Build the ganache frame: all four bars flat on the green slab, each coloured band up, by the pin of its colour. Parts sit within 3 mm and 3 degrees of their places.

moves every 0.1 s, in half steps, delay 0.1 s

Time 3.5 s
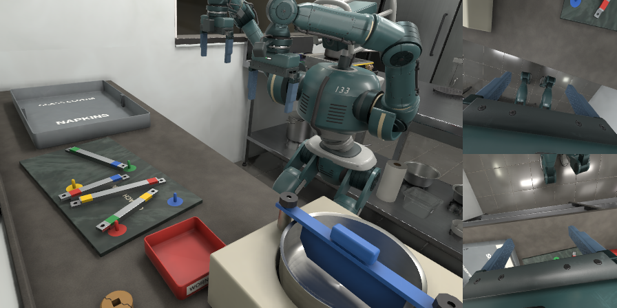C528 R489553519501600500569500428110e511520587 L526564438500600500431500572110e600523444

hold
B502500504
B506499514
B513499527
B520499540
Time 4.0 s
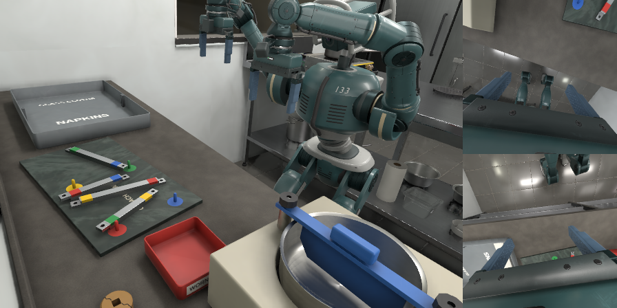C528 R488553515501600500571499430110e509520585 L527564436500600499429500570110e601523443

B525499552
B529499562
B533499569
B535499573
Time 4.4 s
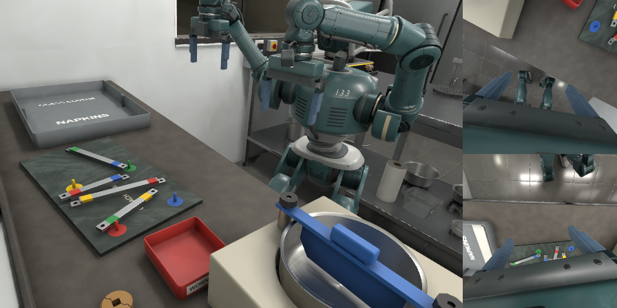C528 R484553488501600500582499442110e495520563 L536564416500600499418500558110e607523437

B536499575
B536499575
B534499572
B531499566
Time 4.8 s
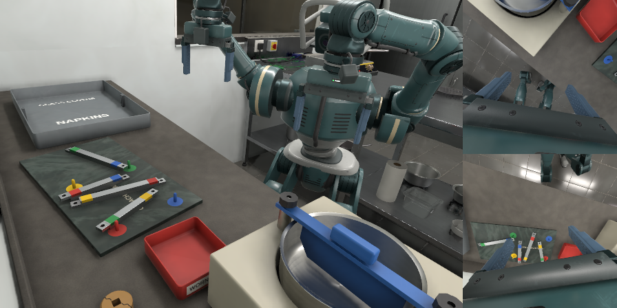C528 R486553451501600500592500462110e481520527 L553564392500600500408500538110e617523428

B528499558
B523499548
B517499536
B510500522
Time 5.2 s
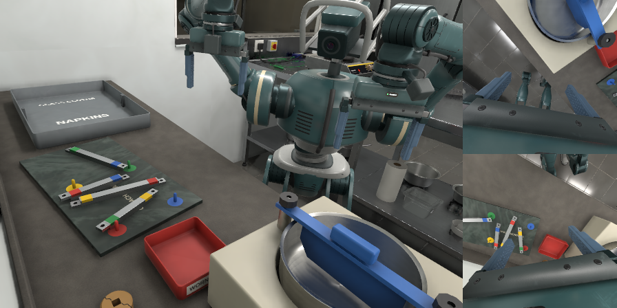C528 R493553425501600501597500478110e475520496 L569564377500600500403500523110e627523423

B504500509
hold
hold
hold
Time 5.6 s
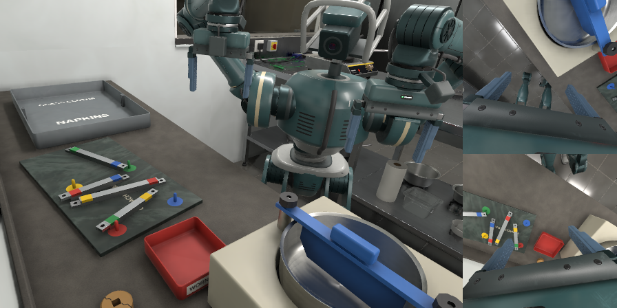C528 R495553421501600500598500480110e475520489 L572564376500600500402500520110e629523423

hold
R488504501500516500500
R475510501500536500493
R453518500500564500500
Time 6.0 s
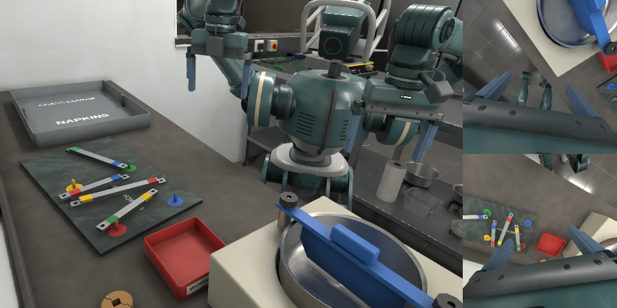C528 R492554421501600500595500468105e474521490 L572564376500600500402500520110e629523423

R435526500500590500492
R423532501498604499500
R420536502497608501493
R420538502499608502500
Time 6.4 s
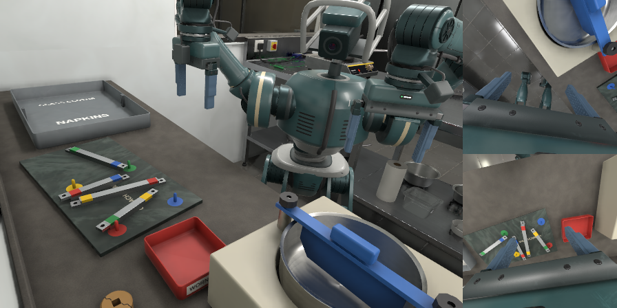C528 R477561421501600500550499413090e472522494 L571564376500600500402500520110e629523423

R423538501500606500494
R426540500500604500500e485514503
R428542501500600500493e482518500
R430546500499598502500
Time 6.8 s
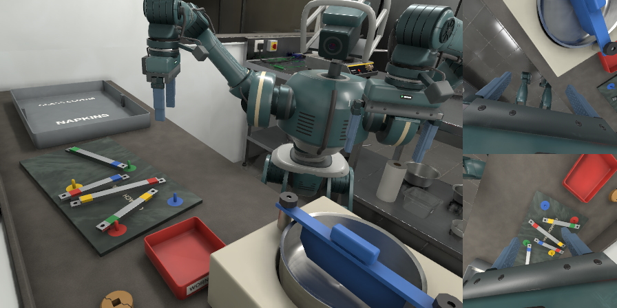C528 R463568421501600500484500401080e471523495 L572564376500600500402500520110e629523423

R432546501499596502494
R434546502500592500500
R435548500500588500493e482520491
R437550499499586502500e480524490
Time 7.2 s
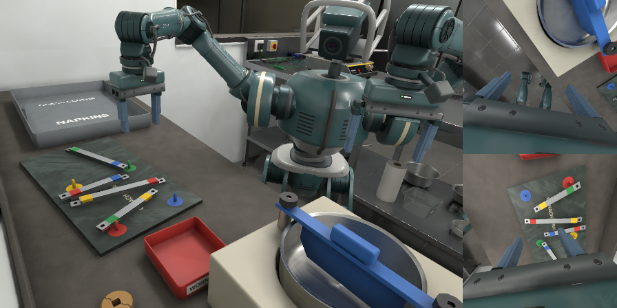C528 R446580421500600500419500441064e467527493 L572564376500600500402500520110e629523423

R441552501499584502494
R443554502500580500500
R444554500498578499493
R446556499499574502500
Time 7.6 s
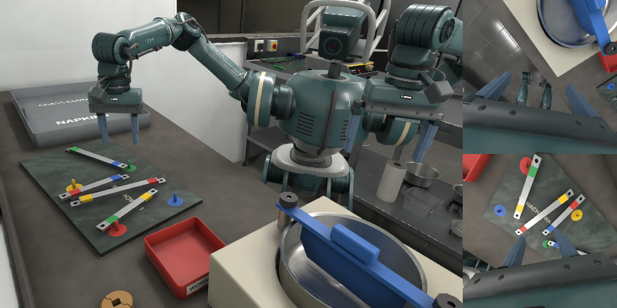C528 R434592422500600500400500498051e465531490 L572564376500600500402500520110e629523423

R448558500499572502493
R451560499500570500500
R451560499500566500500
R457558500500558500500
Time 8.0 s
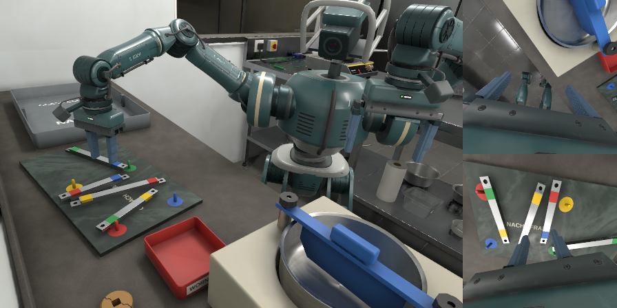C528 R424603422500600501410500543044e463534485 L572564376500600500402500520110e629523423

R463552501499550502500
R476534499497534501500
R487518500499518502500
R496512500500506500500
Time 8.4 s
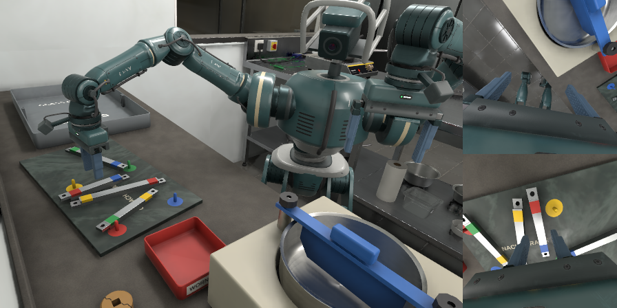C528 R417612422500600500428500569044e461539480 L571564376500600500402500520110e629523423

R500510500
R500506500
R500502500
hold
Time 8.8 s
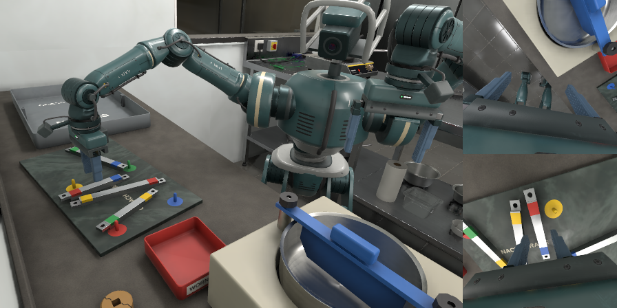C528 R417614422500600500429500570044e461540480 L572564376500600500402500520110e629523423

hold
R503510499
R504522500500500500494
R504536502
R502542501499500497487
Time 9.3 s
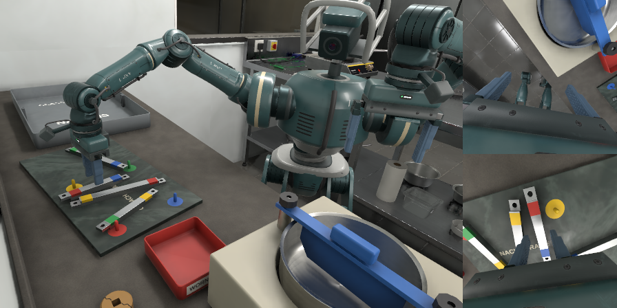C528 R418617422500600500429500570038e461540480 L572564376500600500402500520110e629523423

R502536501
R500522500500500500500
R500510500
hold
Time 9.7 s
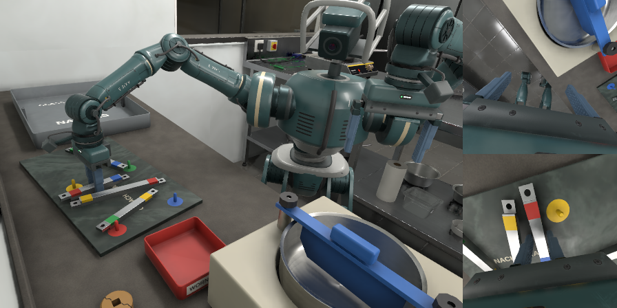C528 R418624422501600500429500570028e459543479 L572564376500600500402500520110e629523423

hold
R500500500500500500472
hold
hold
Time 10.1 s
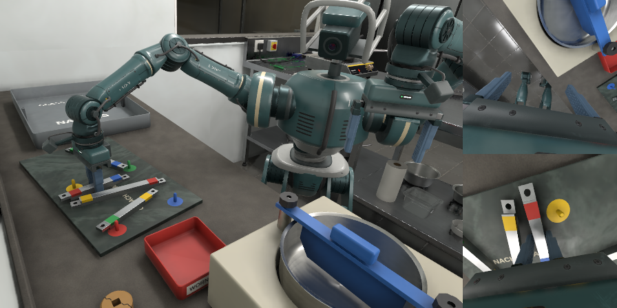C528 R418624422501600500429500570021e459543479 L572564376500600500402500520110e629523423

hold
hold
hold
R508494506
R517490515
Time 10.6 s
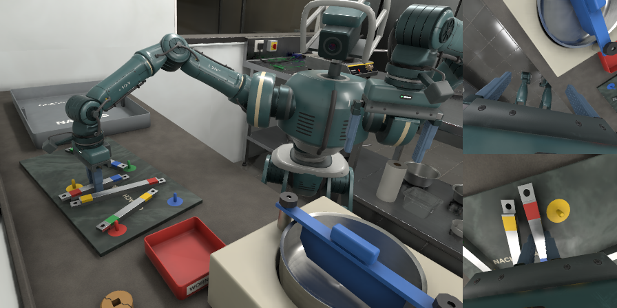C528 R419624422501600500429500570019e459542480 L571564376500600500402500520110e629523423

R531488527
R541488537
R547492540
R543496538
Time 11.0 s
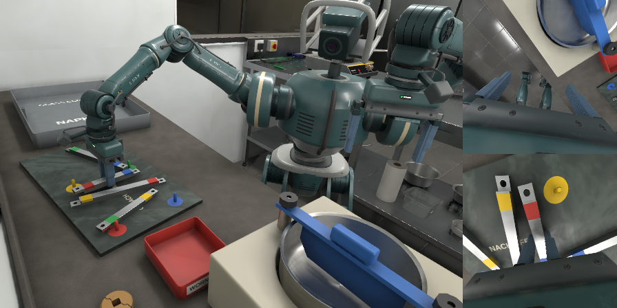C528 R427621429500600500429500570019e461536489 L572564376500600500402500520110e629523423

R531502527
R518506514
R506510505
R502510501
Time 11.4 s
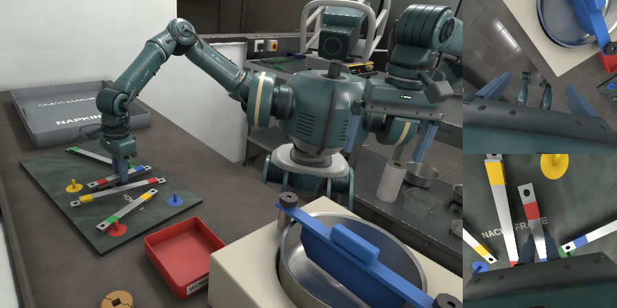C528 R431622433501600500429500570019e462534493 L571564376500600500402500520110e629523423

R500508500
R500502500
hold
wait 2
R500500500500502500512
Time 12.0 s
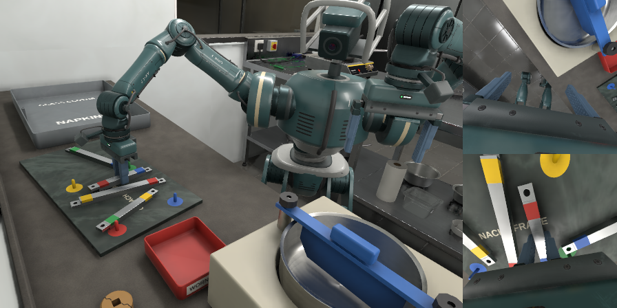C528 R431624433501600500429500570019e462534493 L571564376500600500402500520110e629523423

hold
R500498500500500500500
hold
hold
hold
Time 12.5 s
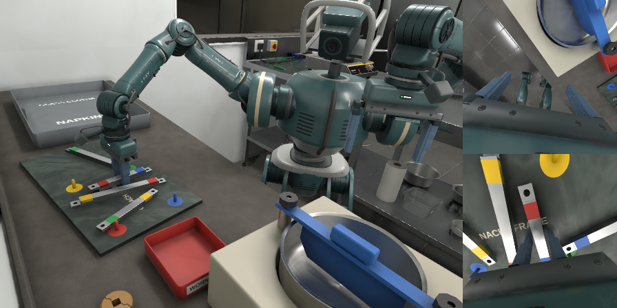C528 R431623433501600500429500570031e462534493 L572564376500600500402500520110e629523423

R500484500
R501466498
R506454488500498500500
R512454472500494500504
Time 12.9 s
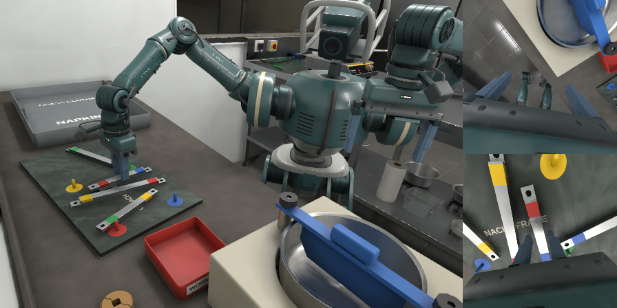C528 R431619433501600500429500570031e463533493 L572564376500600500402500520110e629523423

R523460447500486500500
R534472425500482500506
R542486411500480500500e503512438
R542496407500478500504e498522434
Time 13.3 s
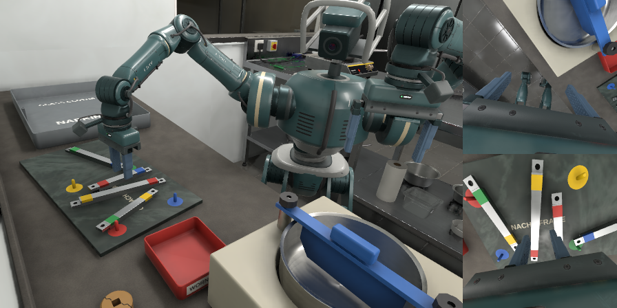C528 R438611418501600500421500561040e465532483 L572564376500600500402500520110e629523423

R539504412500478500500e503524434
R536508422500482500500e504528441
R523512447498488499500e498526461
R512514472498494499500e494520481
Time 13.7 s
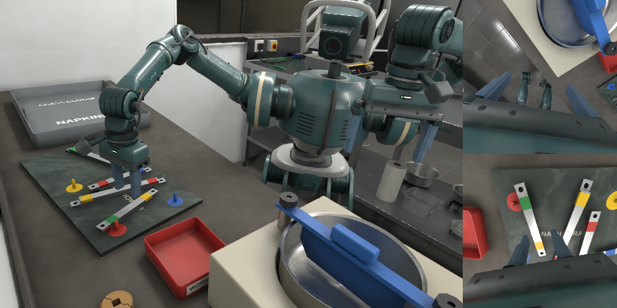C528 R445612403500600501414500551044e466536473 L572564376500600500402500520110e629523423

R506512489e493514496
R502510496e493512501
Re494506503
hold
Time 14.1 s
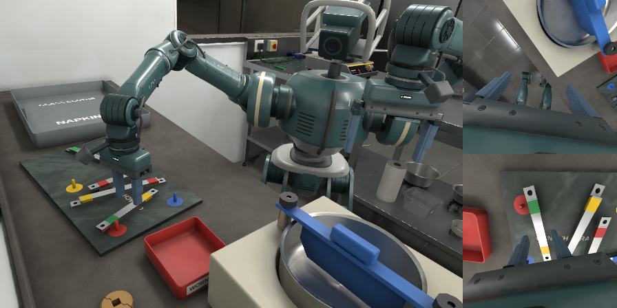C528 R446614400501600500413500549044e464540470 L572564376500600500402500520110e629523423

hold
hold
R498510499500498500500
R498520499500498500494
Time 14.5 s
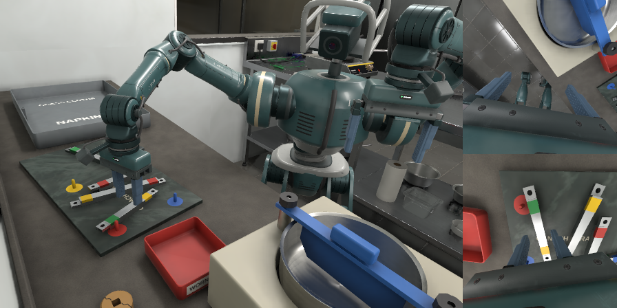C528 R446615400501600500413501549044e464540470 L572564376500600500402500520110e629522423

R500534500
R500540500500500500489
R500534500
R500520500
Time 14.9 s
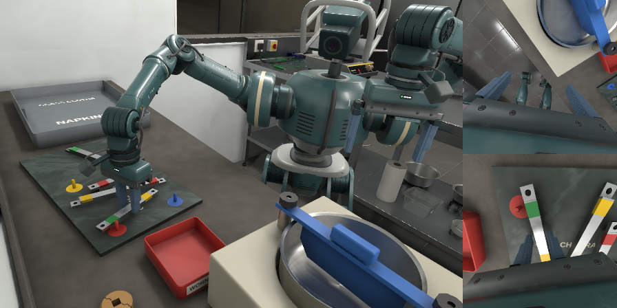C528 R446622400501600500413500549029e463542469 L572564376500600500402500520110e629522423

R500508500
hold
hold
R500500500500500500472
hold
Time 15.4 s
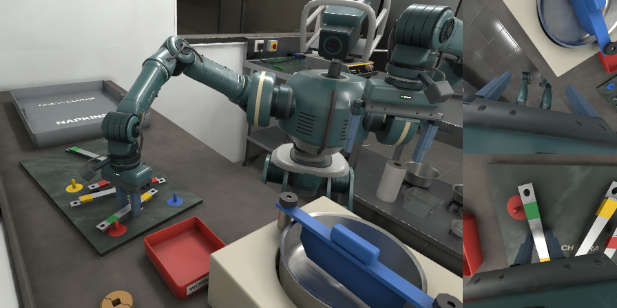C528 R446624400501600500413500549027e463543469 L572564376500600500402500520110e629522423

hold
hold
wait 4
R500488500
R500476500
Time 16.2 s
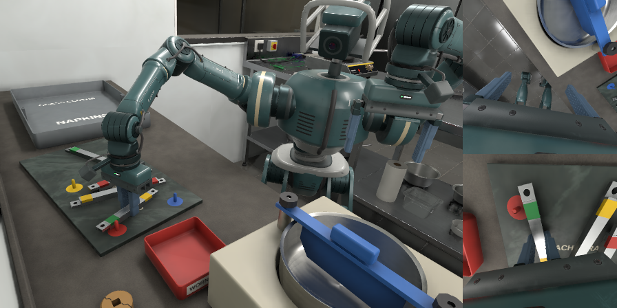C528 R446623400501600500413500549019e463543469 L572564376500600500402500520110e629522423

R500464500
R499458502
R490462511500492500500
R477472522500480500500
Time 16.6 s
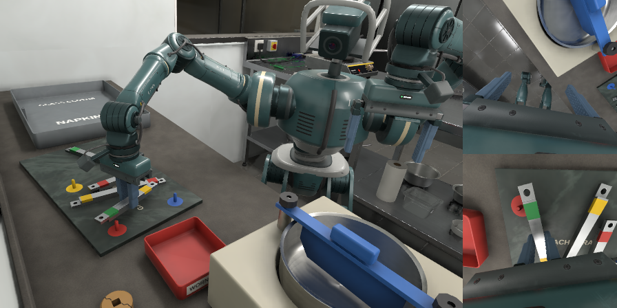C528 R446617400501600500413501549019e464541470 L572564376500600500402500520110e629522423

R456482542500464500500
R438490558500448500500
R428496569500438500500
R423498575499434502500
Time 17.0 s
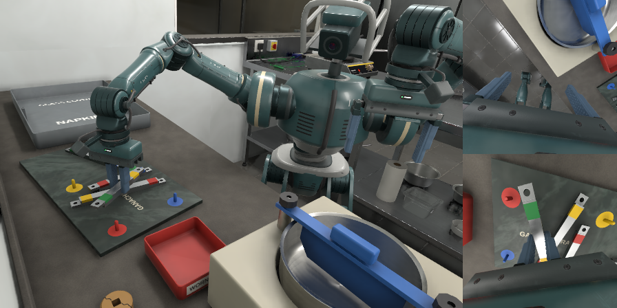C528 R437613409501600500403501525019e460542478 L572564376500600500402500520110e629522423

R420500576499432502500
R421500574502432501500
R423500575502432501500
R423498575502434501500
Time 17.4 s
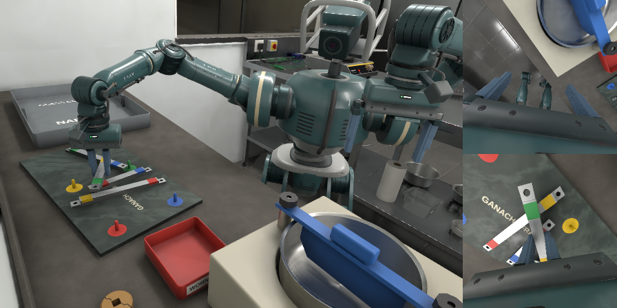C528 R420613424501600500403501475019e454549491 L571564376500600500402500520110e629523423

R428502569502438501500
R437506560502444501500
R456512541500462500500
R476514524500478500500
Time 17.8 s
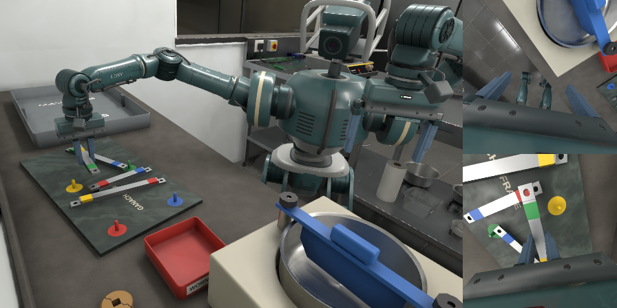C528 R405614439501600500424501435019e451556498 L571564376500600500402500520110e629523423

R491512509
R497510501
R501524498
R501536498
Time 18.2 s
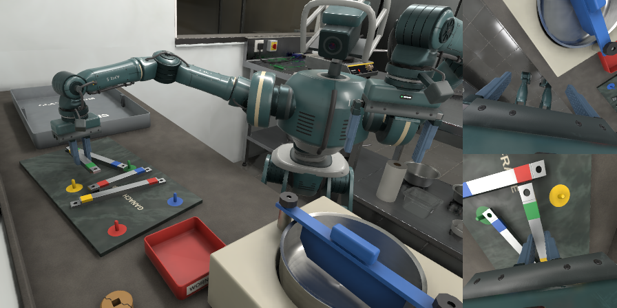C528 R402617442501600500431501428019e450558499 L572564376500600500402500520110e629522423

R500536500
R500526500
R500512500
hold
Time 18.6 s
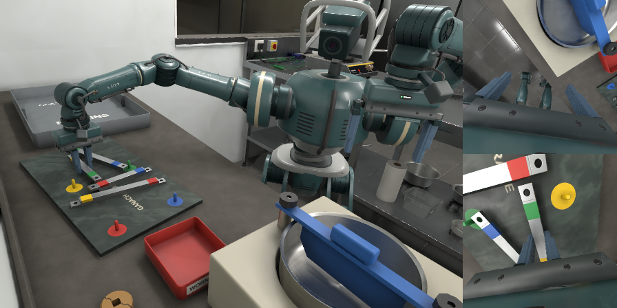C528 R402624442501600500430501428019e450560499 L571564376500600500402500520110e629522423

hold
R500500500500500500512
hold
hold
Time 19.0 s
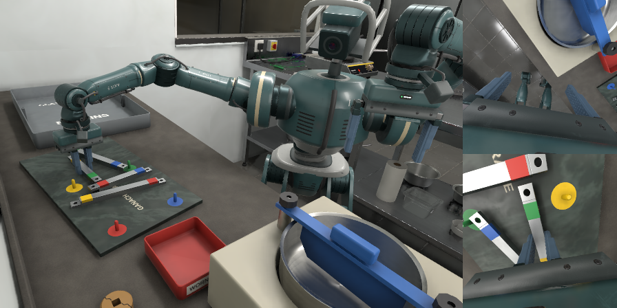C528 R402624442501600500430501428028e450560499 L572564376500600500402500520110e629522423

hold
hold
hold
R500482500
R503464499500498500500
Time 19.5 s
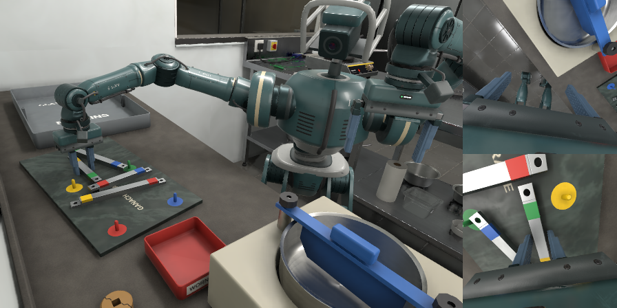C528 R402624442501600500430501428031e450560499 L572564376500600500402500520110e629522423

R510454494499488502500e502492505
R523454487500476500503
R542460475500454500500
R562468462500432500503
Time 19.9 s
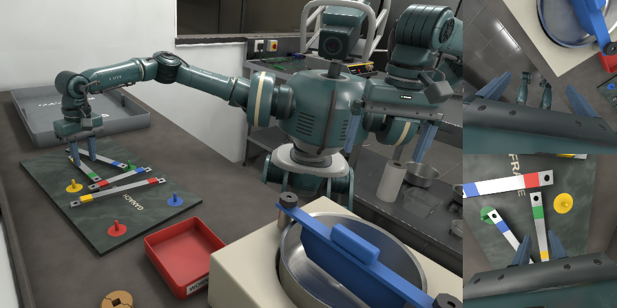C528 R407613439500600500445500416034e450557500 L571564376500600500402500520110e629523423

R574484457500420500500
R578494455500416500503
R580500454500414500500
R580502454500416500504
